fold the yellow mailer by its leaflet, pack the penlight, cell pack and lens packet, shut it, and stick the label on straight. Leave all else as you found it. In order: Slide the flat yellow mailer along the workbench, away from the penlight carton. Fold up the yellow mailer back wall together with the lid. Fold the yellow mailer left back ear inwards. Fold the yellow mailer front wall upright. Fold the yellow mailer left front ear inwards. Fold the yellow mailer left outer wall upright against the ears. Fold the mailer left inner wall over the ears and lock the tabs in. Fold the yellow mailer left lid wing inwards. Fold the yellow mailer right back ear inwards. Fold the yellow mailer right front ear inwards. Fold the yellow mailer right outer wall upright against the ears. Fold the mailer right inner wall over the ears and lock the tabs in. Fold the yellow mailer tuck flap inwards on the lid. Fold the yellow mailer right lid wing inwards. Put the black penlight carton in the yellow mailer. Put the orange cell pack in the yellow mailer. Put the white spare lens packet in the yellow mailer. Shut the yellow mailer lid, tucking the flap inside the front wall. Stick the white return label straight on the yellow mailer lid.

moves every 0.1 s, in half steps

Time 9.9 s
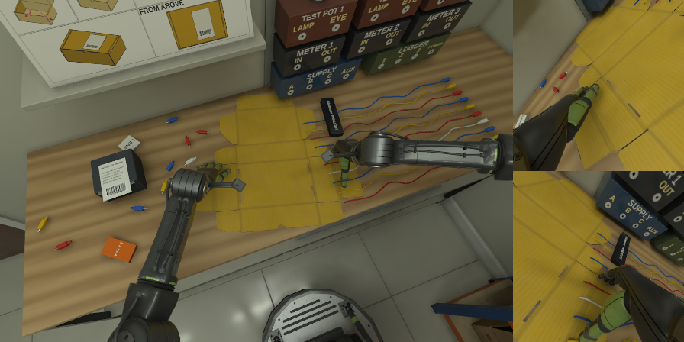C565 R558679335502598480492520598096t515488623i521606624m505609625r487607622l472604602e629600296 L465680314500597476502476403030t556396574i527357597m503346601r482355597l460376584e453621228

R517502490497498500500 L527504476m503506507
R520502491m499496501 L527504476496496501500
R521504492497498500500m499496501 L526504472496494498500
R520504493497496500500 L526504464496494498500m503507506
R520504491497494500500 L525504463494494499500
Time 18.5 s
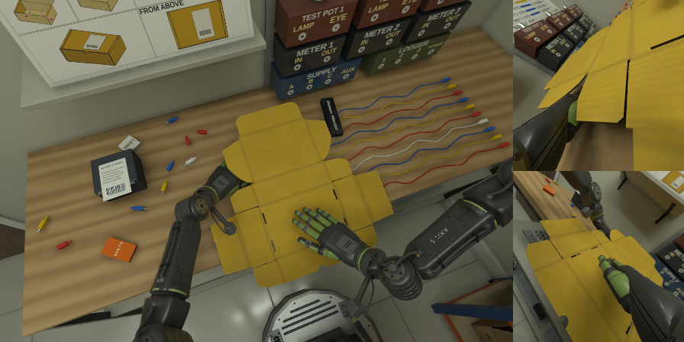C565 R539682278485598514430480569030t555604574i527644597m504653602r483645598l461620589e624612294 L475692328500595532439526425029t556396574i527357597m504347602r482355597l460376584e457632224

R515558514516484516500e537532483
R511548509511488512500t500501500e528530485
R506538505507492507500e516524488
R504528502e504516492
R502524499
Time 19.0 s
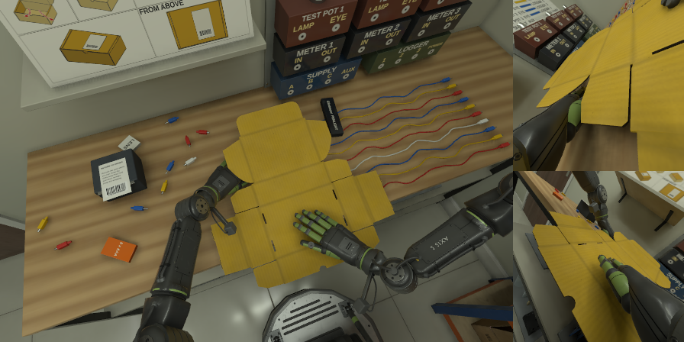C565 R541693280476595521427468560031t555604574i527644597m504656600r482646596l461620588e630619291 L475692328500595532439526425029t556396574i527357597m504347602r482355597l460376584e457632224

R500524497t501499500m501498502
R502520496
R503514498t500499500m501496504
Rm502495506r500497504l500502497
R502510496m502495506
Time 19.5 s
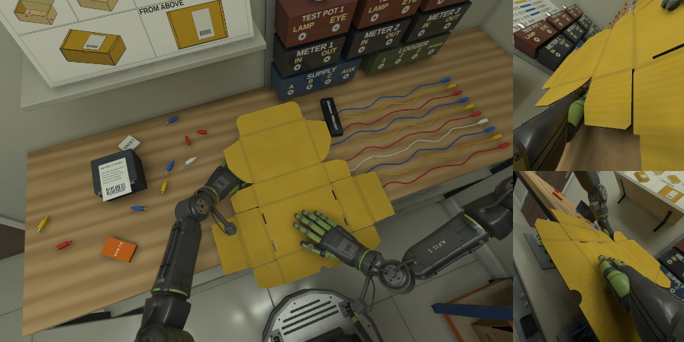C565 R541695281474594522428466560033t555603574i527645595m504657597r482648594l461622587e630622289 L475692328500595533439526425029t556396574i527357597m504347602r482355597l460376584e457632224

Rt499501500i500498502m502495505r500496505l499502496
Rm502495506r500495506l499502496 L505484497500506500500
Rm502493508r500495507l499502496 L510464490500516500500
Rt501500500i499498502m502492510r501494507l499502496 L514450485500524500500
Rt501500500r501493508l499502496 L514448485500526500500
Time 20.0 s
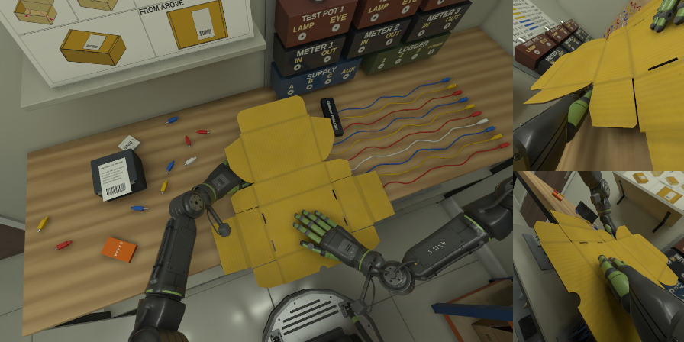C565 R541695281474594523428465560032t555604574i527644596m504657597r482648594l460622586e630622289 L477686326504594533431526433029t556396574i527357597m504347602r482355597l460376584e455630223

Ri500498502m502491510l499502495 L514450482500524500500
Ri500498502m502492509r501492509l500500499 L517454476500522500500
Rt501499500i500498502m502491510r501492509 L520460466499520498500e477482485
Ri500498502l501500500 L523468459499518498500
Rt499500500r501491509l500502498 L524478454498516501500t504501498
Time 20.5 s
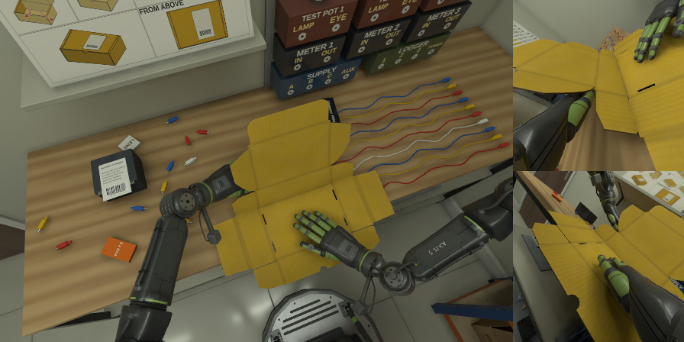C565 R540695280473593524428464559031t556603574i527643597m505656599r483647595l461621588e630623289 L482675318511594532418526449029t553396576i527357597m504347602r482355597l460376584e450626220

Rt499500500m501491510r500491509 L524486451497512500500
Rm501491510r500492509l499502497 L523494449496508501500t505501498
Rm500491510r499492508l499502497 L520502449494506502500
L517508448493504500500t505501499
Ri499500501m499494507r499496504l500502497 L516516450490502500500t505501499
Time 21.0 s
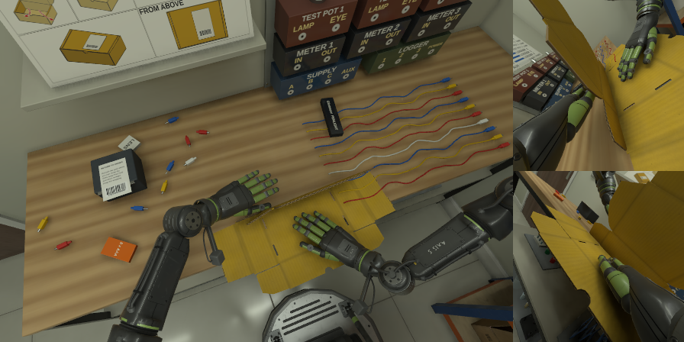C565 R540695280474594523427466559028t555604574i527642598m506652604r484642601l460622586e630622289 L488675304512596526415523453028t553395574i527357597m504347602r482355597l460376584e445625212

Rm498494506l500501498 L513520456491502501500
Rr498496504 L512520465e490496483
Rm498494506r498497503 L508518473e492498486
Rm498495505r498498502 L507514478
Ri501500500m498495505 L507514483498502501500t505502501
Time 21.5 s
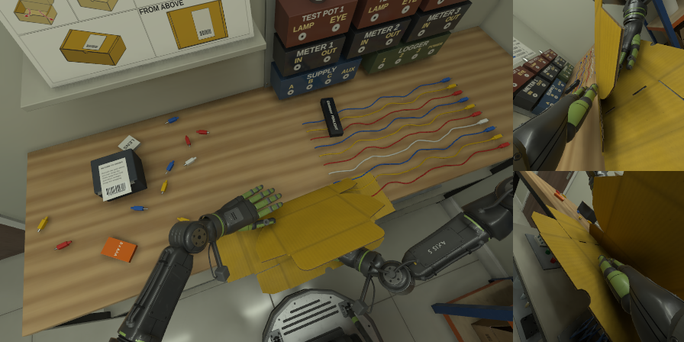C565 R540695280474594522427466559029t555604574i526643598m505652603r483643600l461621588e630622289 L490680296511597522415521452028t554395573i527357597m504347602r482355597l460376584e443625206

Rm498495505r498499501 L505512487
Ri501500499m497495505 L503504498t506503502
Ri500501499m497495505r498499501 L496486515503500500500
Rm497495505r499499501 L491474529
Rr499500500 L488472535506500501500t504503502
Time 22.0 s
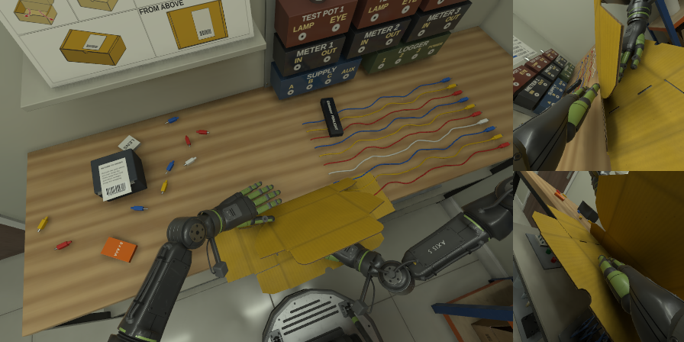C565 R540696280474594522427466559030t555604574i527644596m505653602r482644599l461621588e630622289 L489678298512597522415522452030t558397574i527357597m504347602r482355597l460376584e443625208

L489474540507500500500
Rm497495505 L489480540507500500500
R504506502495502496500i500501499 L487484541508498501500
L487490541507498500500t501500500
Ri500499500 L489496540504498499500t500499499
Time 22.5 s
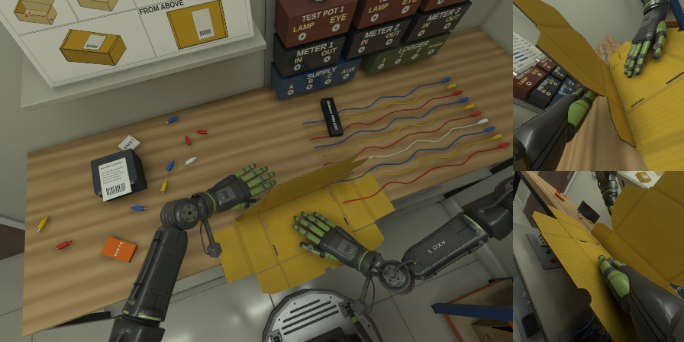C565 R540696280474594522427466559031t555604574i527645595m504653601r482644598l461621587e630622289 L485674311512595529416526453031t559398575i527357597m504347602r482355597l460376584e447626214

Ri500498501m498495506 L488500538503496500500t499499499
Ri500499501r500499500 L487504536504492502500t498499499
L485506535503488500500t499500500
Ri500499502r501500500 L488506525501490502500t498499500
L495502511
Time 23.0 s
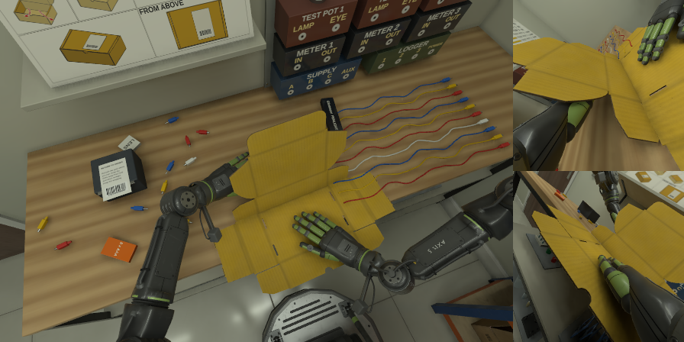C565 R541696280474594522427466559031t555604574i527644596m504654601r482645597l460621587e630622289 L481676320510595531419526447030t557397575i527357597m504347602r482355597l460376584e451627221

Ri500499501m497494507 L500498500500498500500
Rr500499502 L502498499
Rm497494506r500499501 Lt501500500
Ri500499501m498495505r500499501
hold
Rm498493507
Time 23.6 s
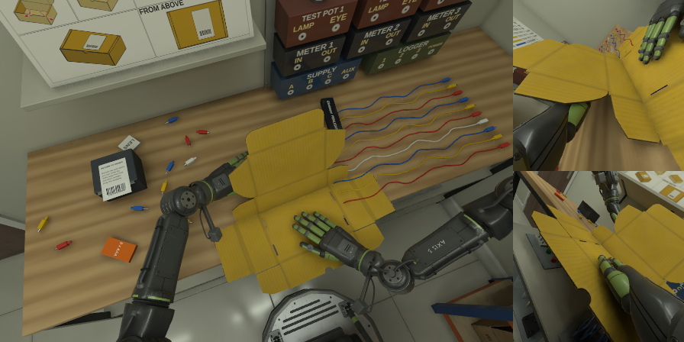C565 R540696280474594521427466559031t555604574i527644596m504654601r482645597l460622587e630622289 L481676320510595531420526446030t557397575i527357597m504347602r482355597l460376584e451627221

L502496499t498499500
Ri500498502
hold
Lt501500500
Rr500500501
R504502499
R502484499 Lt499500500
R502464499494504495500r500501498e496472512 Lt498499500
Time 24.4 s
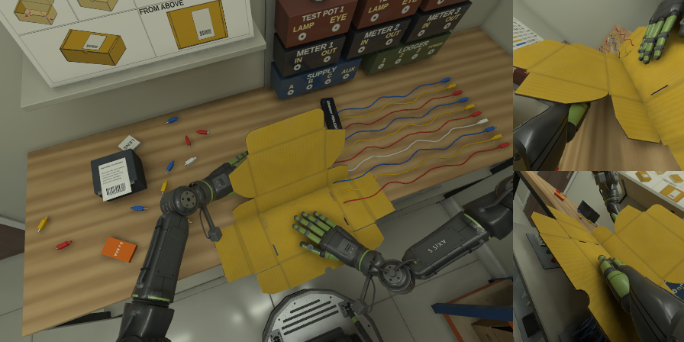C565 R541694280475595521427467560028t555604574i527642598m503651604r482645598l460622587e630621290 L481675320510595531420526446030t557397575i527357597m504347602r482355597l460376584e451627221

R499454498489508491500i500501500r500502497l499502497e487460519 Lt500499500
R496456498482514488500i500501499m501503498e479458519 L502496496
R496460498477516485500m502505495r500501498
R497464500477518482500m502505495l500502497 Lt499500500
R497468500477518482500i500499500r500502497 Lt499500500
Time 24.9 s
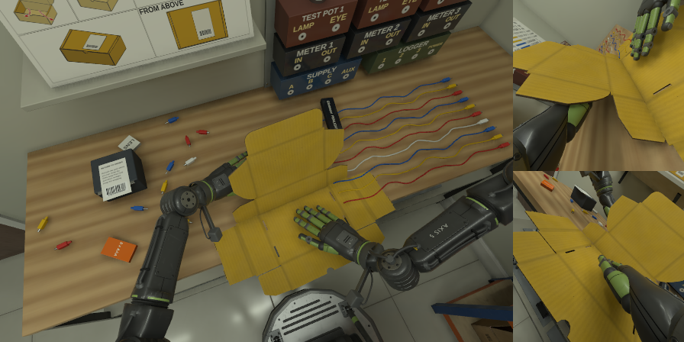C565 R540684280489599507432487572028t555604574i526641600m504652604r483643600l460622587e625611294 L481675320510595531420526446029t556396574i527357597m504347602r482355597l460376584e451626221

R498468501477518482500i500499500r500503497
R500468500478518483500i500503496 L502498499
R500468500477518485500r499503497
R500468500476518483500m500500499r500502497e476462507
R499468498477518482500r500501498e477460509
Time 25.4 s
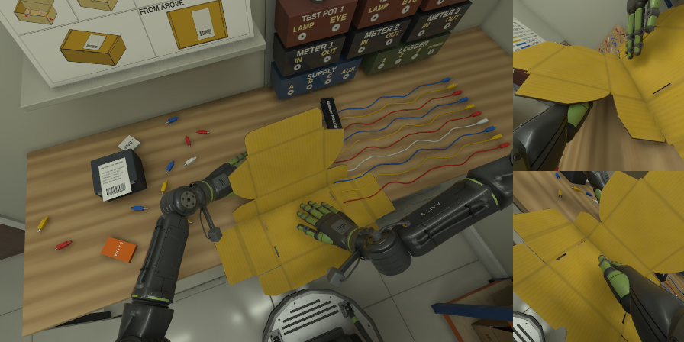C565 R540677279503599488444512582028t555604574i526640601m504653602r482646597l461622587e619601297 L481675320510595531420526446029t555396574i527357597m504347602r482355597l460376584e451627221

R500470500478518483500
R500470500477518485500r500501498
R500468500476516483500
R500472500478516483500
R502482499489510491500
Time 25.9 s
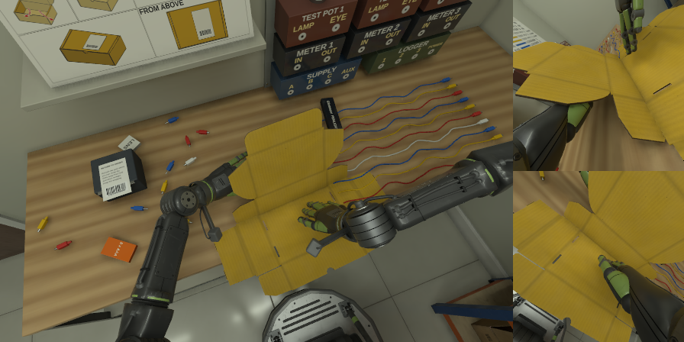C565 R540668279516592463464540584028t555604574i526640601m504653601r483643600l461622587e614595298 L481675320510595531420526446029t555396574i527357597m504347602r482355597l460376584e451627221

R502492499496502498500r499503497
hold
R502500499500500500500r500503497
Rl500501498
Rt511493505i500499502m500498503r500499501
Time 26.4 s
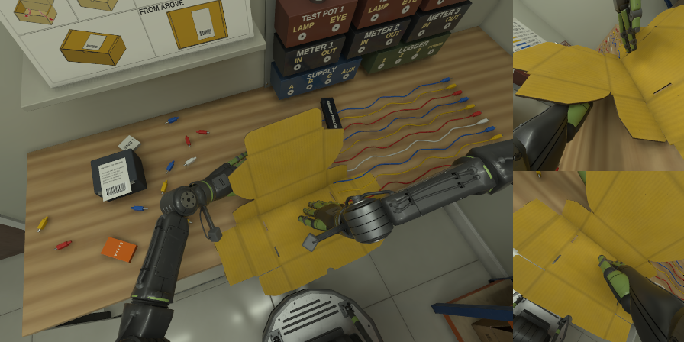C565 R540667279516591461466542584028t555604574i526640601m504653601r483645598l461621587e614594298 L481675320510595531420526446029t555396574i527357597m504347602r482355597l460376584e451627221

Rt523468521i498487512m500487512r501497504l500500499
R503498498t514438539i496479517m500476518r502483514l503497504
Rt480415545i496472519m500462519r504476517l507492508
Rt442414530m500466512r504474515l510486512
Rt450444512i498486507r502483508l507489509
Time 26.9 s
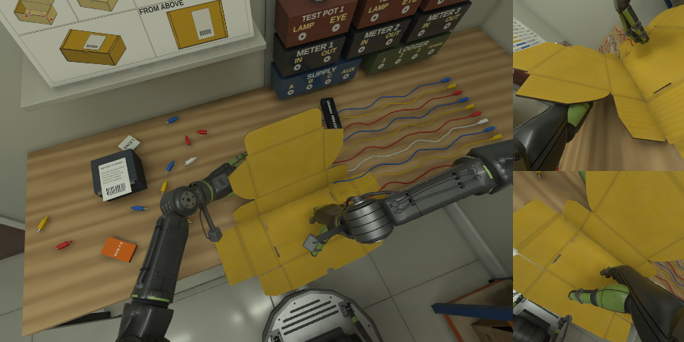C565 R541667279516591461465542584082t550517624i522612622m504615624r486620617l468612596e614594298 L481675320510595531420526446029t555396574i527357597m504347602r482355597l460376584e451627221

Rt467471498r501487505l504493505
Rt487490497l501497502
R500498503497500500500t493501500i500495501m500494500r500490502l501495503
R494504516487500495500i500496501
R488512528473500490500t499504501m500495500r500495500
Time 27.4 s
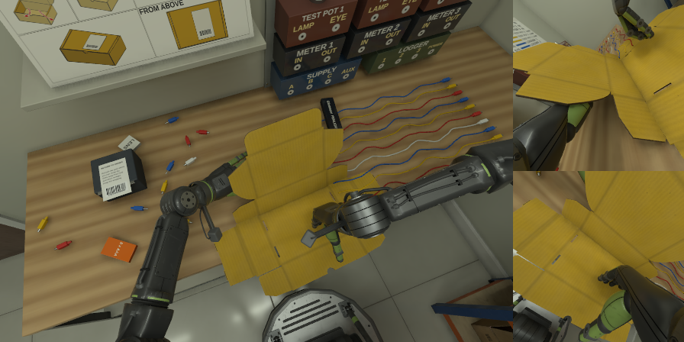C565 R540667280518588457466547582094t515491624i521599626m504602625r487603622l472599605e613595298 L481675320510595531420526446029t555396574i527357597m504347602r482355597l460376584e451627221

R485516535466500487500t500508502m500500501
R487516534468500486500t500501500m500499500
R493518522480500492500t500506501m500498500l500502499
R500520507493500497500t500513502i500499500m500495500
R503520500t500522502i500495501m500493500
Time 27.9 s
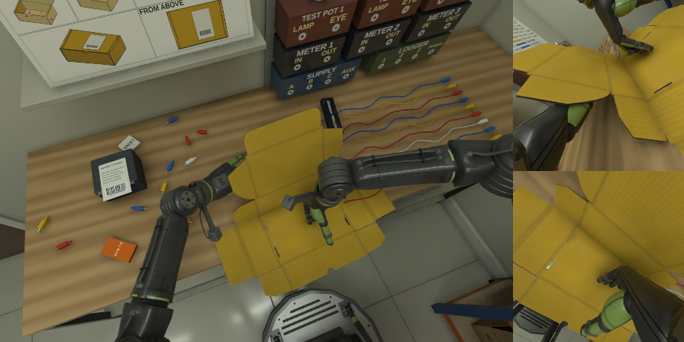C565 R537672287526574438472567569082t515500626i520595627m504599625r487601622l472599605e608600297 L481675320510595531420526446029t555396574i527357597m504347602r482355597l460376584e451627221

R502518499500500500500t500493499i501506498m500501500e492506499
R504516495i501511497m499505500 Lt502500500
Ri501514496m499508500
Ri501516494m499509499r501504500 Lt500499500
Ri502518493m500509499
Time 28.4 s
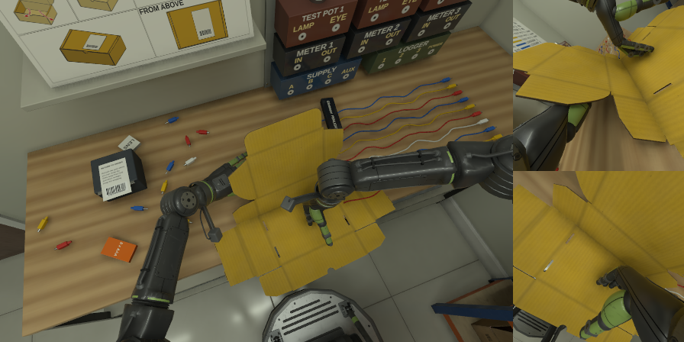C565 R537673287525576440471565570085t515494625i520591628m504596626r487599622l472600605e607600297 L482675320510595531420526447030t557397574i527357597m504347602r482355597l460376584e451627221

Ri502519492m500510499r501504499
Ri502518494 Lt495498500
Ri501517495m500511499 L499500496t499500500
R505514497i501517496m500512500r501504499 L485504476493502497500t495498500e488494484
L471512452487502495500t501501500e478492472
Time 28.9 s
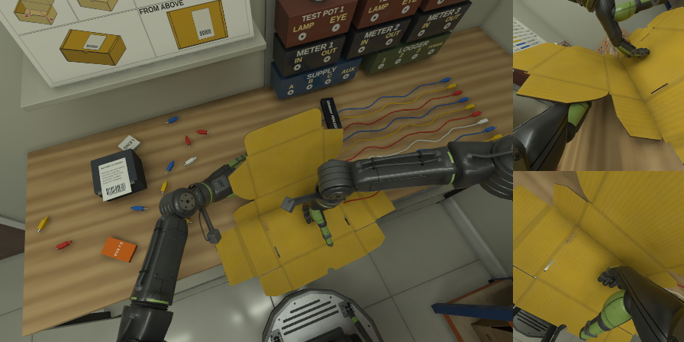C565 R537673287525576440471565570088t515494625i521596624m504597625r488600621l472600605e607600297 L480676317511595529420525446028t554395574i527357597m504347602r482355597l460376584e450626220

Ri501517497m500513500 L464514442484502494500t502501500
Ri501518496m500513499r500504500 L464514439484502494500t504502500
Rm500514499 L464512442487500495500t503501500
Ri502519495 L464516442487500495500t503501500
Rm500514498r499501500 L466514445488500496500t501500500
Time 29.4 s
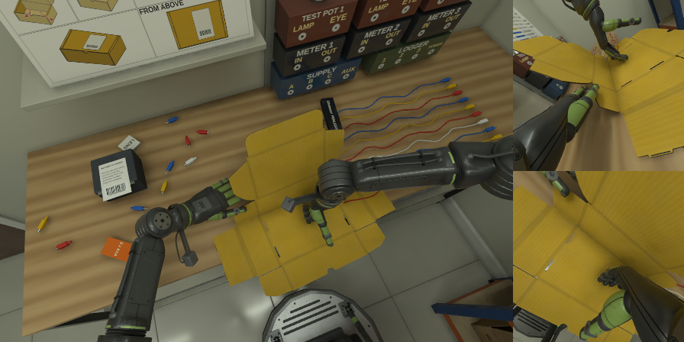C565 R537673287525576440471565570089t515493625i521597626m504598626r488603621l472600605e607600297 L470680300516597516420522444029t556396574i527357597m504347602r482355597l460376584e444625210

Ri502520494m500514498 L469510449490498497500t499500500
Rm500514498 L473506451
Ri503522492 L480506448499498498500
Rm500515498r500499500 L497504448500498500500e480486448
Ri503523491m500515497 L517502451i502501501
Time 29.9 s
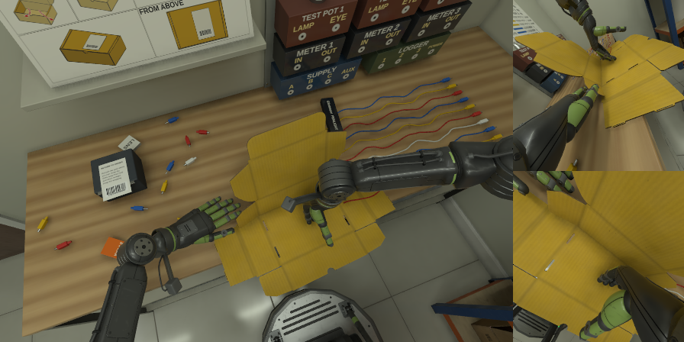C565 R537673287525576440471565570090t515493625i520597627m504599626r487603621l472600605e607600297 L464682286517598513422521441030t555396574i526356596m504347602r482355597l460376584e439623197

Ri503523491r500498500 L531502454
Ri503524490m501515497 L539502458500500500500
L545500463500496500500i502500501
Ri504524490 L547500466500494500500
Ri504525489 L549500473500490500500i502500500
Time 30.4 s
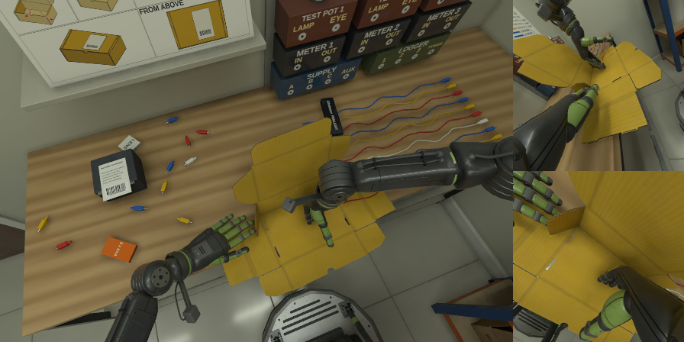C565 R537672286525576440471565570091t515493625i520598627m504601625r487601621l472600605e607600297 L475683274516598513424521439029t555396574i527357598m504347602r482355597l460376584e436620185

L551502479497486500500i502499498
Ri504523490 L550498484497482502500i501500500
Ri504522490 L551496489495480503500i500497497
Ri504520491m500512499 L550490494493478505500i499497496
Ri504519491 L548488503492478506500m502499499
